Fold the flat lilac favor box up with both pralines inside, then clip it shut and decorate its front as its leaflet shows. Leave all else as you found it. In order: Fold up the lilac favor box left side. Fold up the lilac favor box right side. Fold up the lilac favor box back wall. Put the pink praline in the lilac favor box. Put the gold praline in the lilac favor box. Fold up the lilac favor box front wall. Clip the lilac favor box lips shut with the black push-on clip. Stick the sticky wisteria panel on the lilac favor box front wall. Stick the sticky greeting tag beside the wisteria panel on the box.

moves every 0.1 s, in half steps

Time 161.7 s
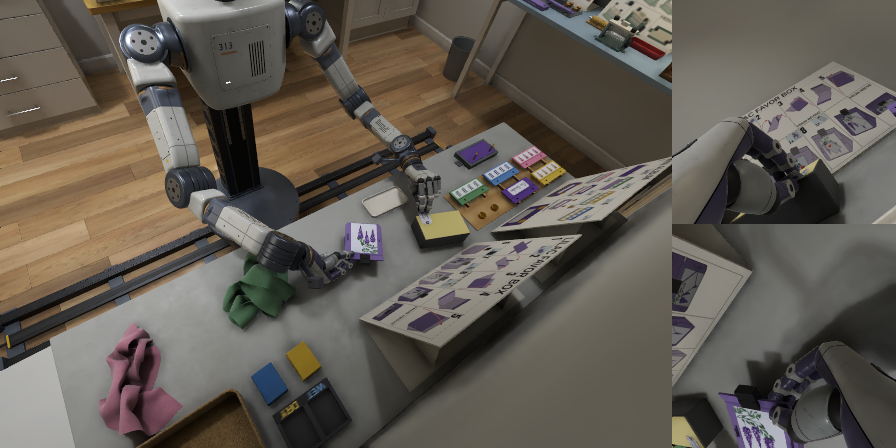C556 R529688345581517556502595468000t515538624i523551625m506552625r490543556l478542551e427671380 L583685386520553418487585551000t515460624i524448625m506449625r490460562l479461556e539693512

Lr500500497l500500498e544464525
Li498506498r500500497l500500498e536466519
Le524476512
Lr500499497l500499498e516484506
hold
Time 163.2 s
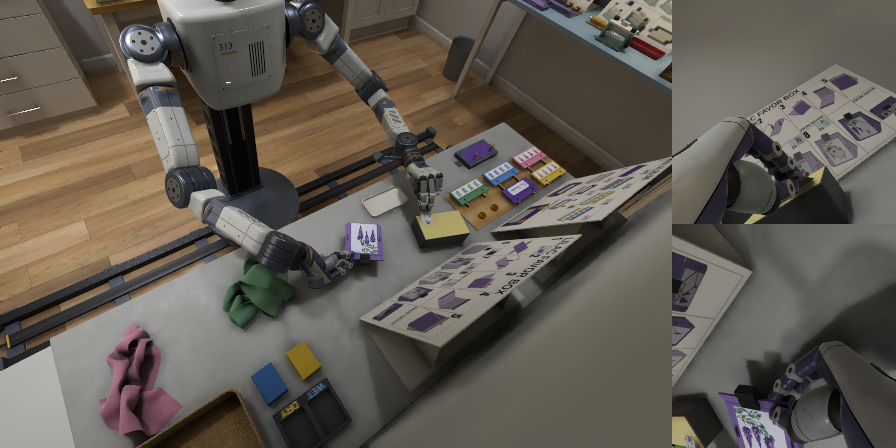C556 R529688345581517556502595468000t515538624i523551625m506552625r490543556l478542551e427671380 L583681386520553418487585551000t515460624i524449626m507449625r490458556l478458551e552681517

L502474490
L492466488
L466460483504494500500e540448499
L438466477506490500500e542442491
L421480466508486502500e533458471
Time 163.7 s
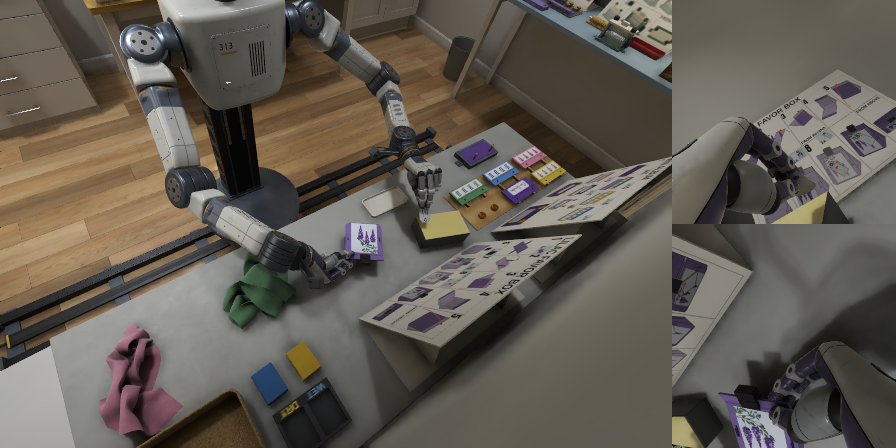C556 R529688345581517556502595468000t515538624i523551625m506552625r490543556l478542551e427671380 L577673382523555420485584553000t515460624i524449626m507449625r490458556l478458551e561670516

L415490458510484502500e515484448
L411496454512484502500
L411496452510484502500
L413500450510484502500
L415504448510484502500
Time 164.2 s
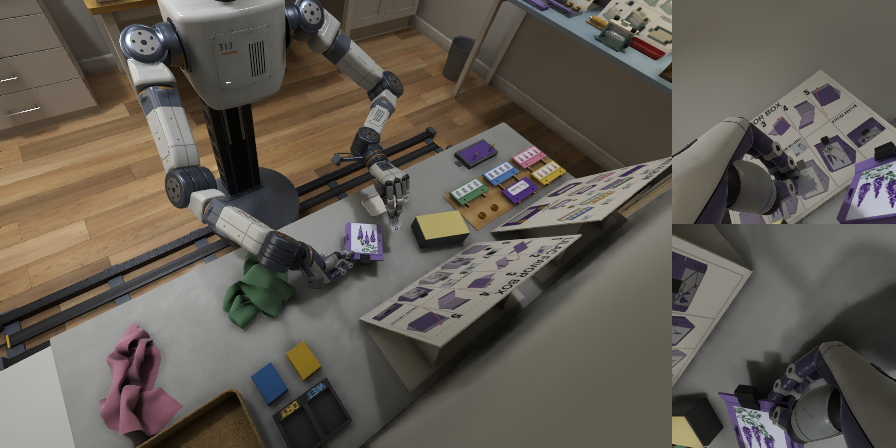C556 R529688345581517556502595468000t515538624i523551625m506552625r490543556l478542551e427671380 L554672371533562429476579557000t515460624i524449626m507449625r490458556l478458551e560671498

L417506446510484502500
L421508450508484502500
L439504461506488502500
L460504475506492502500
Rt502513495i498494497 L482502488
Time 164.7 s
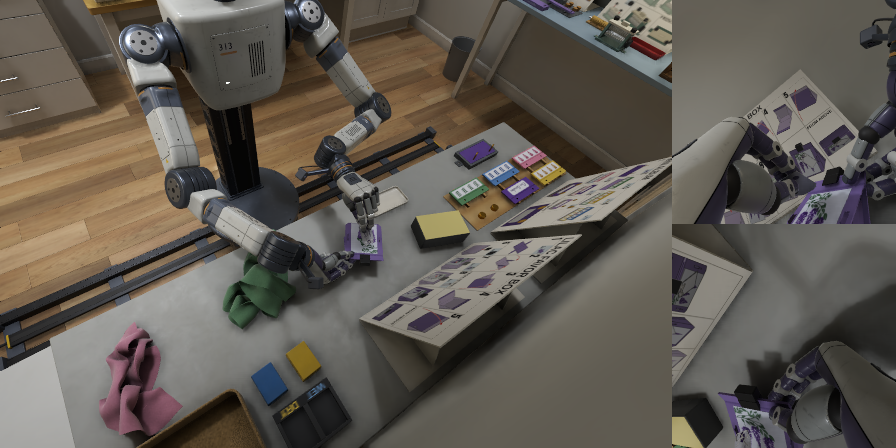C556 R529688345581517556502595468000t515538624i523551625m506552625r490543556l478542551e427671380 L537673360540567438467574559000t515460624i524449626m507449625r490458556l478458551e549677477

hold
hold
hold
R500500502500496500500 L498498504500494500500
R502500504500490500500 L496500508500490500500
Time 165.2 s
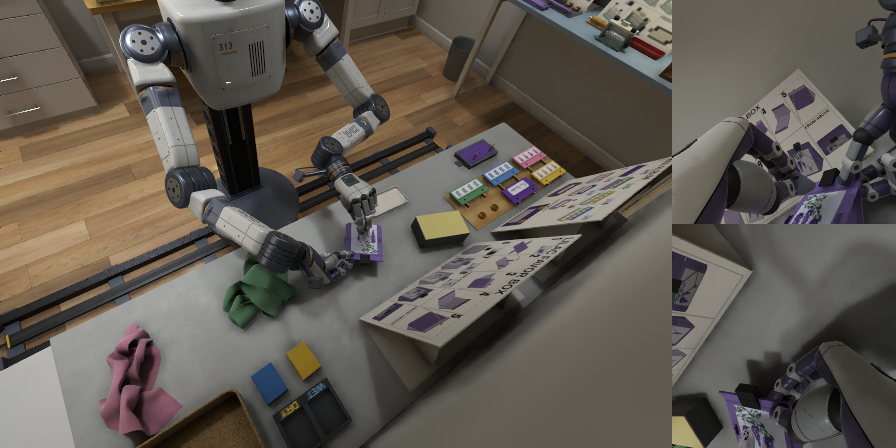C556 R529688345581517557502595468000t515538624i523552625m506552625r490543556l478542551e427671380 L536673360541568439466573559000t515460624i524449626m507449625r490458556l478458551e548677476

R502500508500486500500 L492500510500486500500
R504500510500484500500 L492500512500484500500
R504500510500484500500 L490500514500482498500
R504500510500482500500 L490502516500480500500
R504500514500480500500 L490500516500480500500
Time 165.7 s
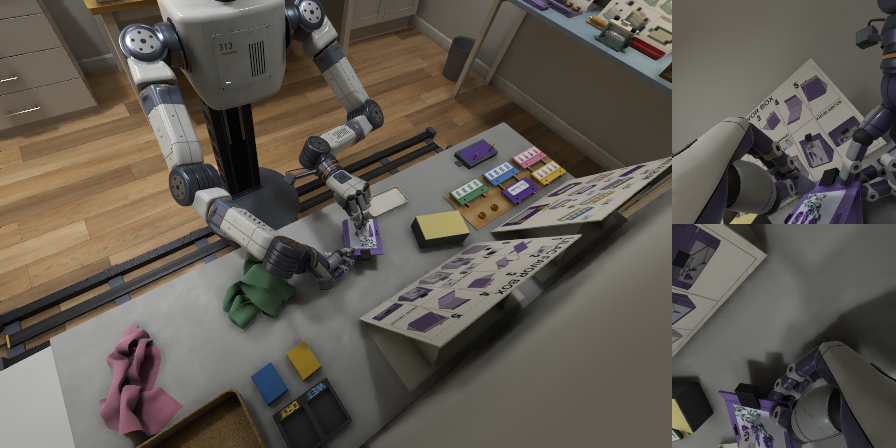C556 R530688348572517568507595469000t515538624i523552625m506552625r490543556l478542551e431666379 L534673364549568445458574553000t515460624i524449626m507449625r490458556l478458551e543680472

R504500514500480500500 L492500516500480500500
R504500514500480500500 L492500516500482500500
R504500512500482500500 L492500514500484500500
R504500512500486500500 L494500512500486500500
R502500510500490500500 L494500510500488500500t502487496i499505498r500499500
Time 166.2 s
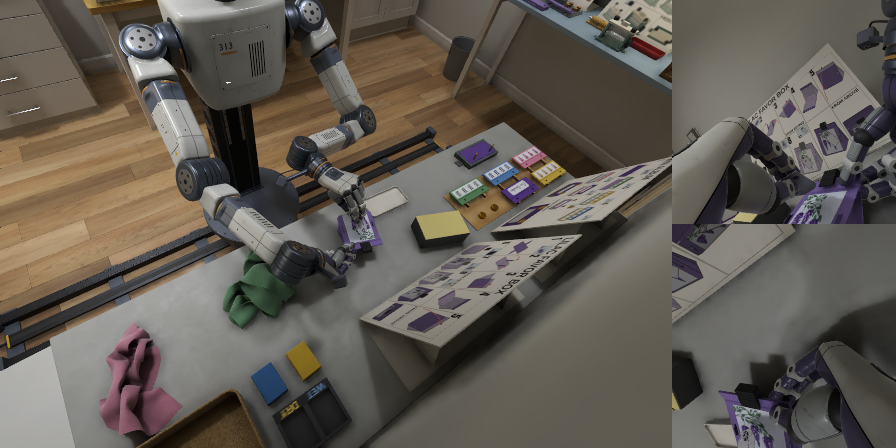C556 R530688352560517579512595471000t515538624i523552625m506552625r490543556l478542551e437660379 L532673368557567453450574546000t515460624i524449626m507449625r490458556l478458551e537683469

R502500506500494500500 L496500506502492500500
L498500502
hold
hold
L508510496498502504500
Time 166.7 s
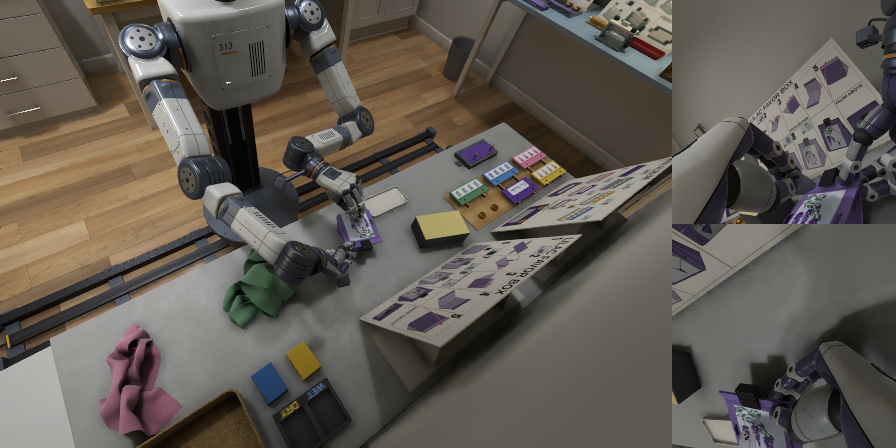C556 R531688353557517580513595471000t515538624i523552625m506552625r490543556l478542551e438659379 L532673369558568456449573544000t516460625i524449626m507449625r490457556l478458551e536683468

L512518494500504508500
L510520496508502516500
L502512500516500522500e482510494
L496510502521500526500e468516485
L496510504523498528500e472508479
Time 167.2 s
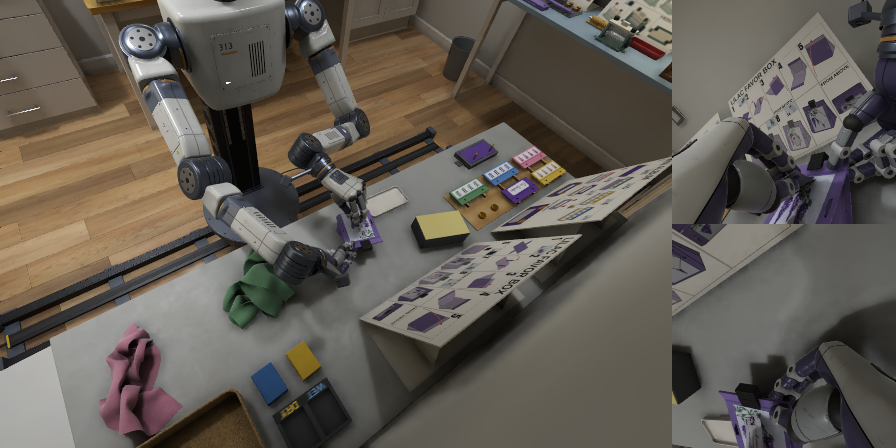C556 R530688353558517580513595471000t515538624i523552625m506552625r490543556l478542551e438659379 L533678369545582464437557553000t516460625i524449626m507449625r490457556l478458551e533685468

L500508502523498530500
L502506500523498530500
L502508498523498528500e459504469
L502508496523498528500e431516465
L504510496525498531500e423512458
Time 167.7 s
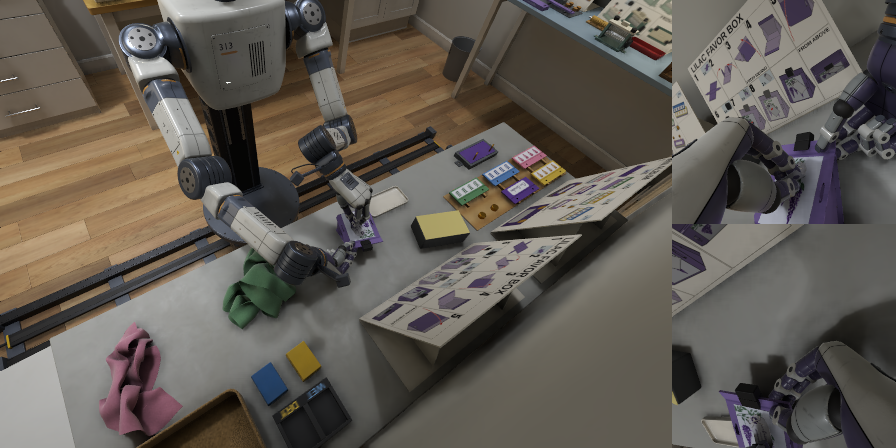C556 R530688353558517580513595471000t515538624i523552625m506552625r490543556l478542551e438659379 L532681369521597485425526561000t516460625i524449626m507449625r490457556l478458551e523686460

Rt501511496m500495497 L506508496525498529500e433498455
R500500500 L508508496523498528500e443486453
L508506496523498528500e455476453
L506504494523498528500e467468453
L506504494523498526500e475464455
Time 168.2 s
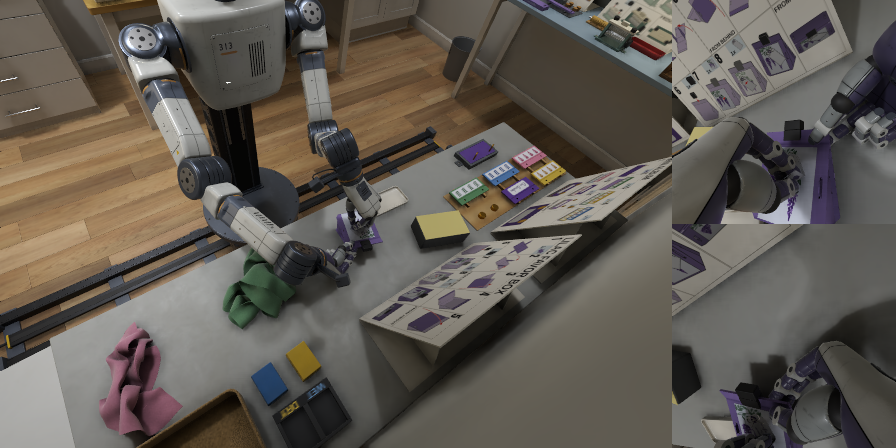C556 R530688353558517580513595471000t515538624i523552625m507552625r490543556l478542551e438659379 L533683369494600507422491561000t516460625i524449626m507449625r490457556l478458551e510682448

L502508496514498516500
L500510500
L500512502
L500514502m499505498
L500514502502500500500
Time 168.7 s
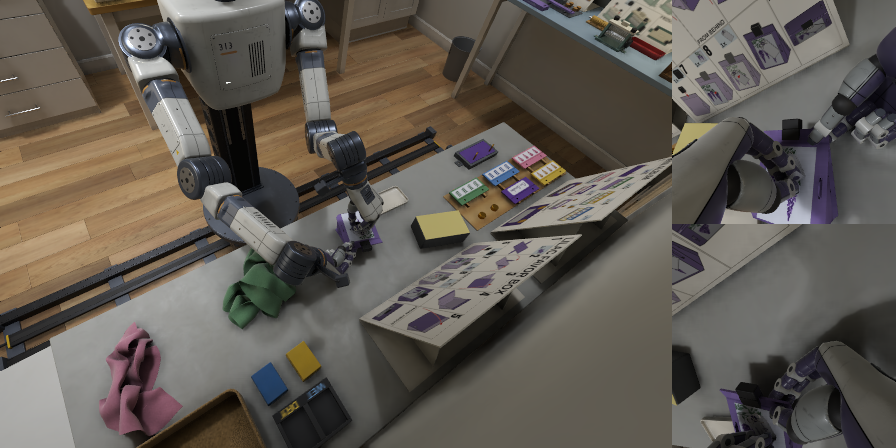C556 R530688353558517580513595471000t515539623i523552625m507552625r490543556l478542551e438659379 L533683368490599511422485561000t516461625i524449625m507449625r490457556l478458551e508679445

hold
hold
Lt501504500i500499500m501500500l501500500
Lt501506501i500499500m501500500
Lt502507501m500499500
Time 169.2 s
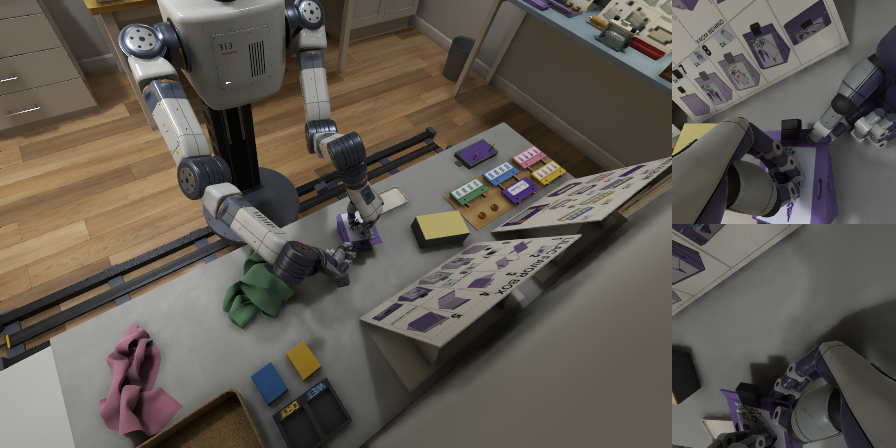C556 R530688353557517580513595471000t515539623i523552625m507552625r490543556l478542551e438659379 L533683368490599511422485561000t515465626i524450625m508450625r490457556l478458551e508679445

Lt502509501
Lt502509501i500500501m499500500
Lt501510501
Lt501510500
hold
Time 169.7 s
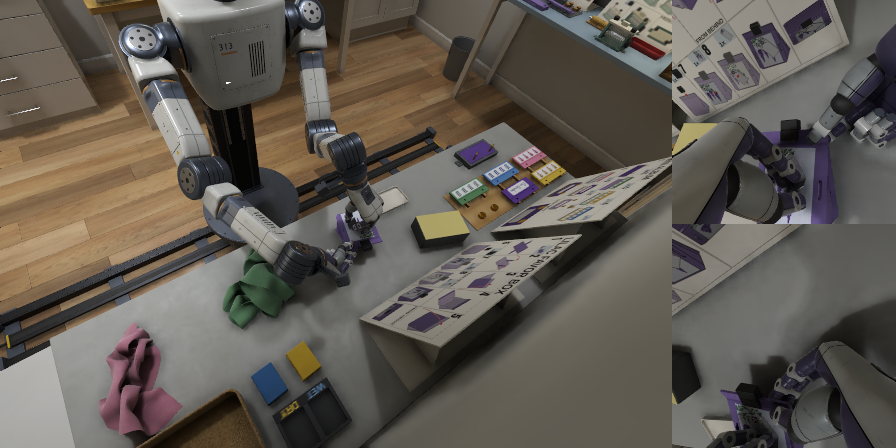C556 R530688353557517580513595471000t515539623i523552625m507552625r490543556l478542551e438659379 L533684369490599511422485561012t517478627i523452625m506450625r490457556l478458551e508679445

Rt502512496m499494497 Lt500507500
Rt502511496 Lt499508500
Lt499508499i500499500
hold
hold
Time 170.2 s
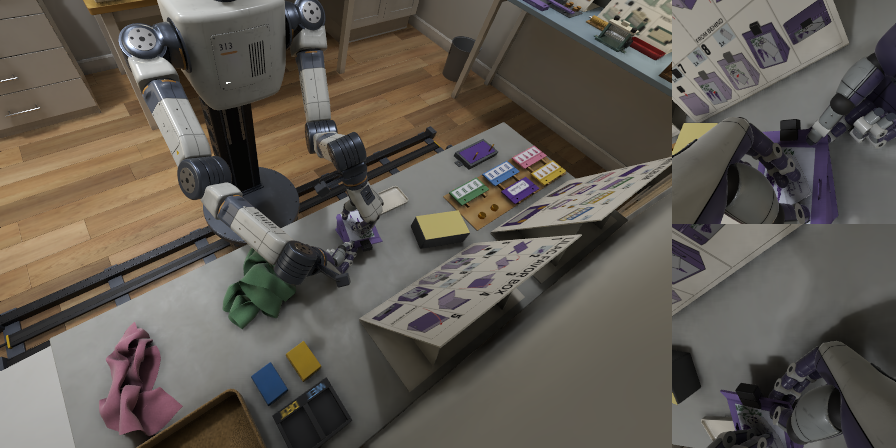C556 R530688353557517580513595471000t515539623i523552625m506552625r490543556l478542551e438659379 L533684368490599511422485561023t516488626i523451625m506450625r490457556l478458551e508679445

Rt502513496m499493497 L498508502
Rt502515495i499491497 L498506502
Rt502513495i499492497 L498496502t500499500
Rt502511496i499493497m500494497 L496486504
L492484506
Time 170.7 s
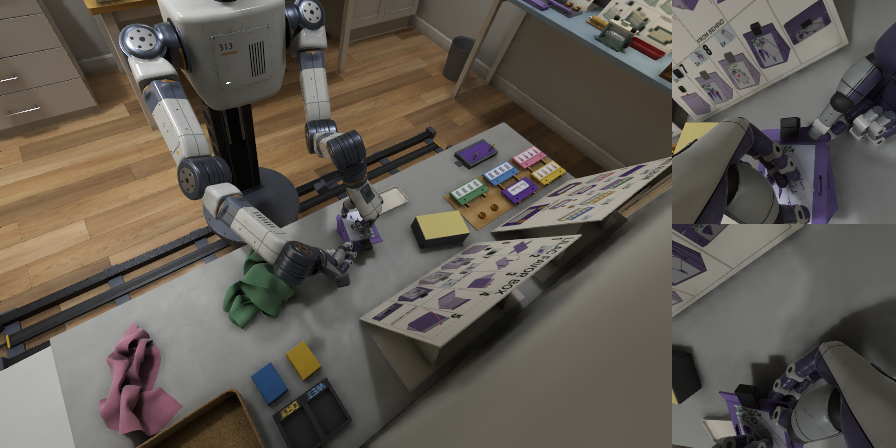C556 R530688353558517580513595471000t515538624i524551625m506552625r490543556l478542551e438659379 L533682369489599512422484560023t516488625i523451625m506450625r490457556l478458551e508679445

Ri498495498m500495497 L488490510
L490504510t500501500
L494514506
L500516502
L500514500
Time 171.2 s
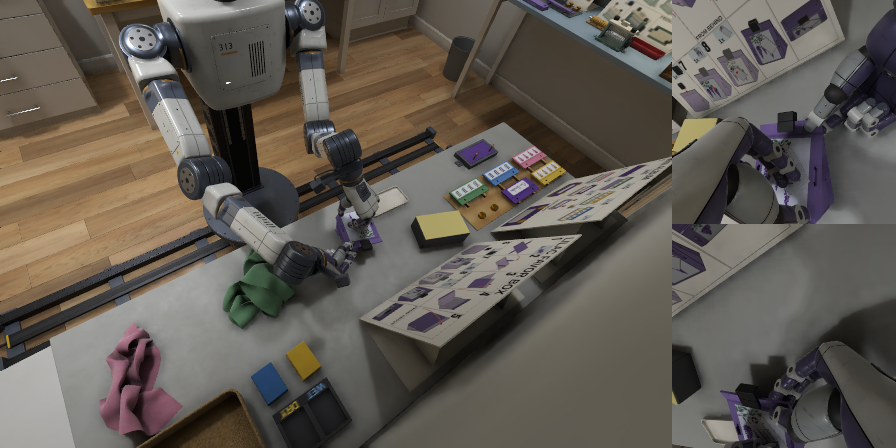C556 R530688353558517580513595471000t515538624i523552625m506552625r490543556l478542551e438659379 L531683371490599511422485561023t516489625i523451625m506450625r490457556l478458551e506680446

hold
L500506502
L500494500
L504484496i500499500
L526482479
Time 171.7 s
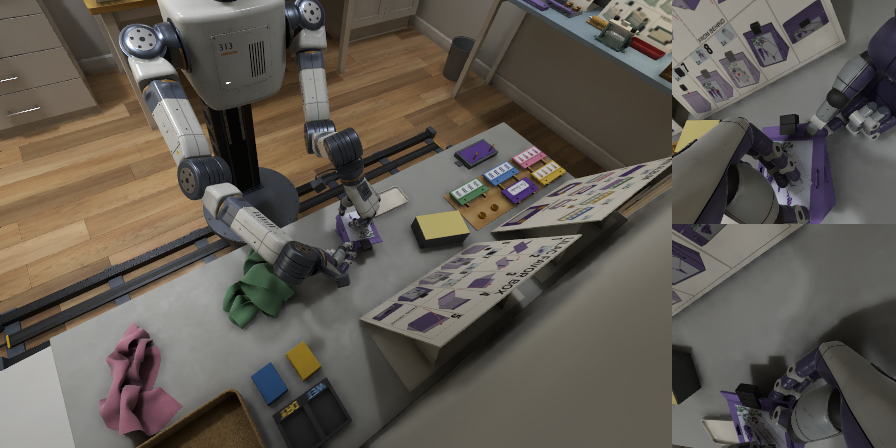C556 R530688353558517580513595471000t515538624i523552625m506552625r490543556l478542551e438659379 L532681370490599512422485561023t516489625i523451625m506450625r490457556l478458551e507680445

L545492465
L537508471
L518518486
L504518496
L500512500
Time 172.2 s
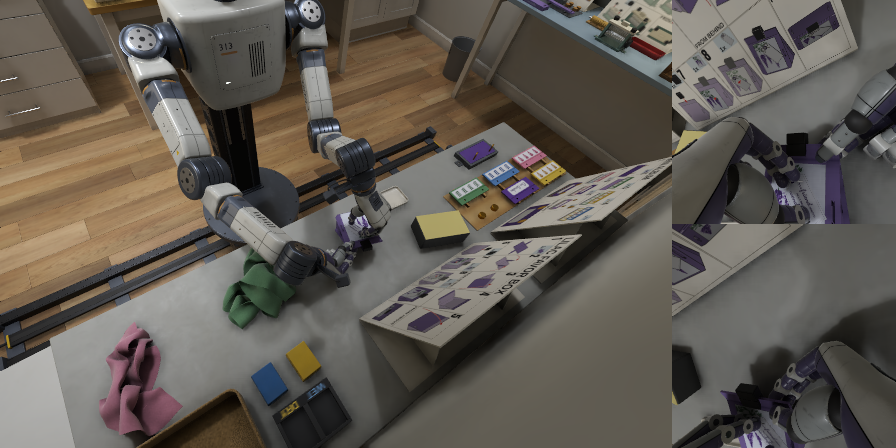C556 R530688353558517580513595471000t515538624i523552625m506552625r490543556l478542551e438659379 L538684365490599512422485560023t516489625i523451625m506450625r490457556l478458551e510676443

L500506500
hold
hold
hold
L498506502
L500508502
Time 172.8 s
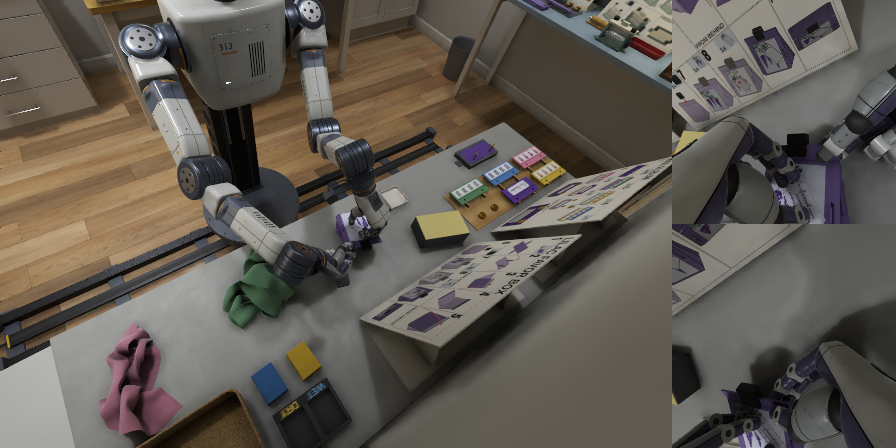C556 R530688353558517580513595471000t515539624i523552625m506552625r490543556l478542551e438659379 L538684365490599511422485561023t516489625i523452624m506450625r490457556l478458551e510676443

hold
L498506502
Ri499493497m500495498 L498492502
L498474502
L500454502
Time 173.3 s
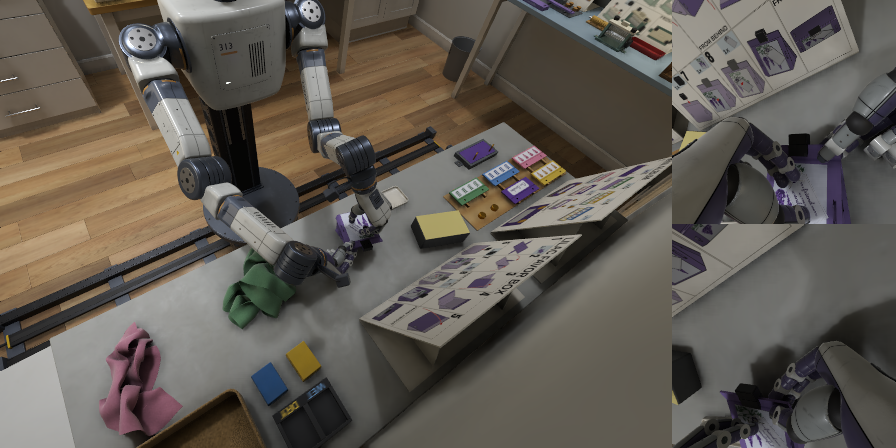C556 R531688353558517580513595471000t515538624i523552625m507552625r490543556l478542551e438659379 L538681365490599511422485560023t516489625i523451625m506450625r490457556l478458551e510675442

R500498500498500500500 L502444506498500498500
R500486504486498496500 L508450520494500492500
R498476508472496491500 L515460534488500486500
R498470514464494489500 L517472542486500484500e521530532
R498470516464494489500 L519478544486500484500e527532539
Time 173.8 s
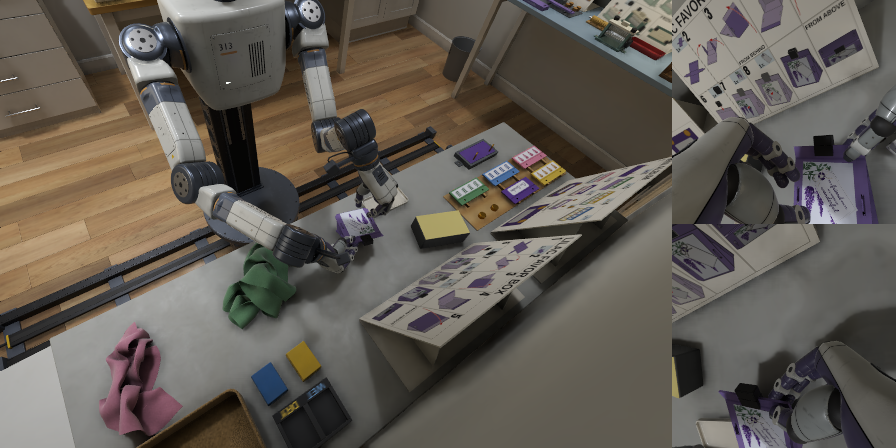C556 R530683355556530577519586453000t515538624i523552625m507552625r490543556l478542551e433664379 L542670372500600503421498561023t516489625i523451625m506450625r490457556l478458551e513676444

R498470518466494487500 L519484544488500484500e525532539
R496474518466494485500 L519486542488500484500e523532540
R494476520466494485500 L517486542486500482500e521530542
R492476522466494485500 L517486542486502484500e519528544
R492478522466494485500 L517488544488502484500
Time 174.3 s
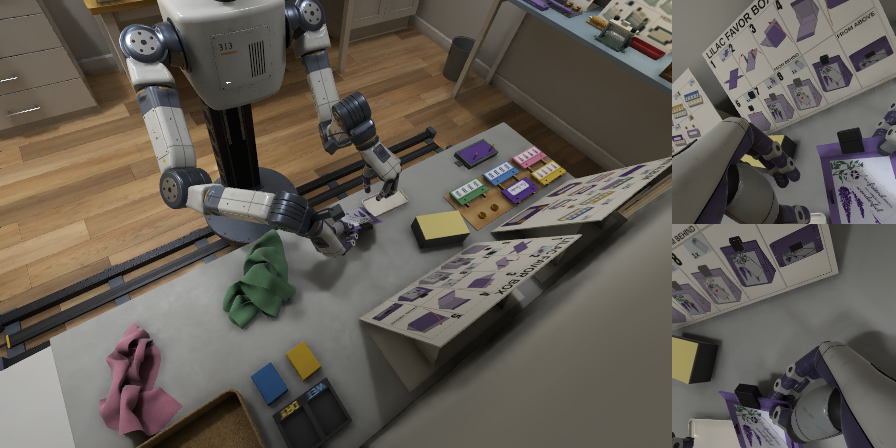C556 R529677360557546568531564430000t515538624i523552625m507552625r490543556l478542551e425670379 L547666383515598490423518561023t516489625i523451625m506450625r490457556l478458551e519684455

R492482522466494485500 L517488542488500484500
R490484524466494485500 L517488542486500484500e525524549
R489488526468494485500 L517486542486500484500e529522553
R487490526468494483500 L519488544486500484500
R487490526468494483500 L519488542486500484500
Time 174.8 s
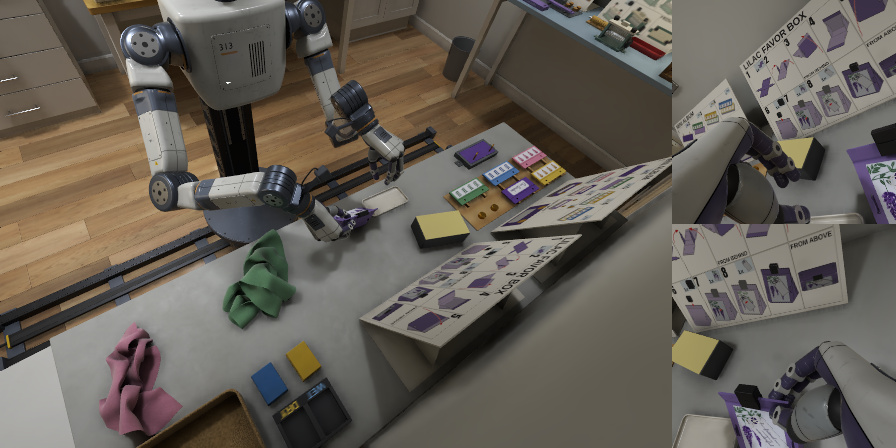C556 R526674365561558554542535416000t515538624i523552625m507552625r490543556l478542551e416676380 L553662393529593478427537557023t516489625i523451625m506450625r490457556l478458551e525691468

R485494526468494483500e460522505 L519488542488500484500
R485498526468494481500e458522507 L519486544486500482500
R483500526468494481500 L519488544486500482500
R483502526468494483500 L519488542486500484500
R486502520476494486500 L515492532490500488500
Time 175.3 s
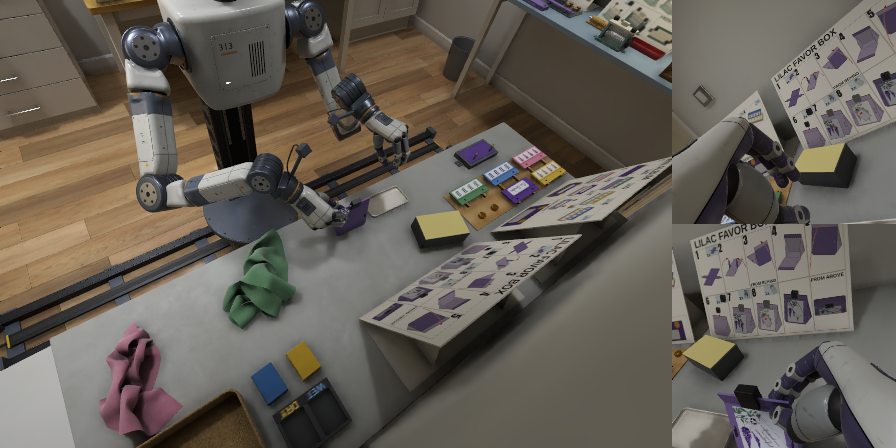C556 R523674372567562540549502413000t515538624i523552625m507552625r490543556l478542551e406682383 L558658404543584466434554552023t516489625i523451625m506450625r490457556l478458551e528696483

R490504514482496490500 L510494522494500492500
R494504506490498494500 L504496510496500494500
hold
L500500500500500500500
hold
Rt501509497i499496498
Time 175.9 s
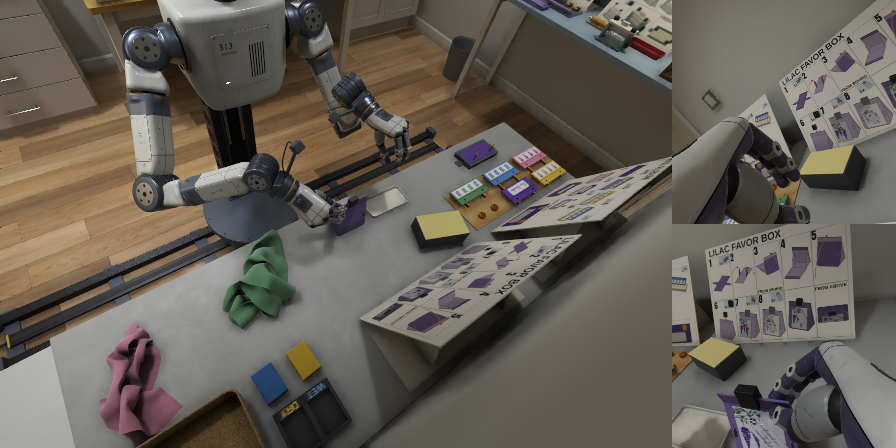C556 R522674373569562537551495414000t515538624i523551625m507552625r490543556l478542551e402684384 L559658406545582465436557551023t516489625i523451625m506450625r490457556l478458551e529697487

Rt500503499i500499499m500498499
Rt500499500i500501500m500501500
Rt500497500i500503500m500503500
Rt500495500i500505500m500505500
Rt500486500i500514501m500517500r500498503l500499501
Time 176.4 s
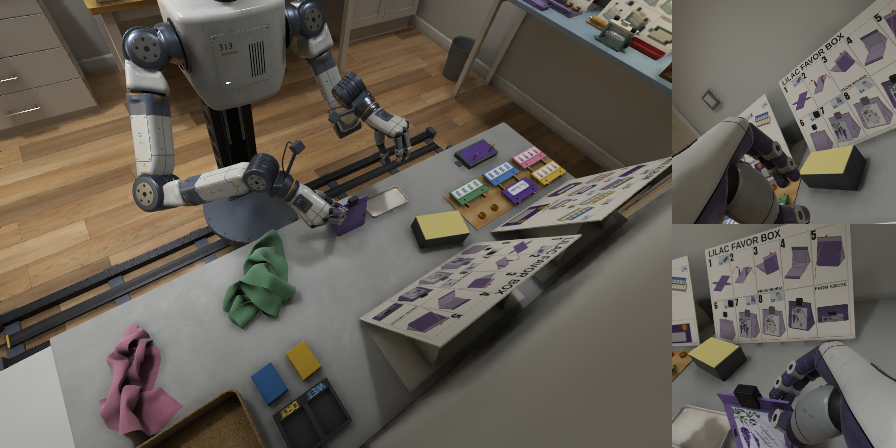C556 R522674373569562537551495414006t515535624i523555625m507555625r490543556l478542551e402684384 L559658406545582465435557551023t516489625i523451625m506450625r490457556l478458551e529697487

Ri500513501m500514500r500497504l501498505
Rt500492500m499508500r500498506l500499504
Rt500500501l500499502
Rt500502500l500500502
Rt500502500r500500502
